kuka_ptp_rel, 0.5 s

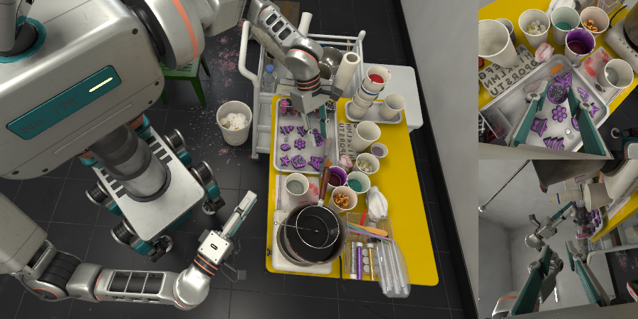R joints 35 5 -50 78 -81 68 -14, 445 192 151, -26 96 6, -1 5 -100, 30. L joints -35 56 36 133 -146 85 -12, 420 503 103, 51 -5 -86, -12 -99 -1, 39. Torso joints 259. Camera 603 50 871, -34 25 -91, 65 76 -3

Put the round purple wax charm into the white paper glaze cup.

L: PTP_REL {A1 2.70, A2 8.19, A3 1.92, A4 1.17, A5 13.94, A6 2.10, A7 -12.44}
L: GRIP(34.2)
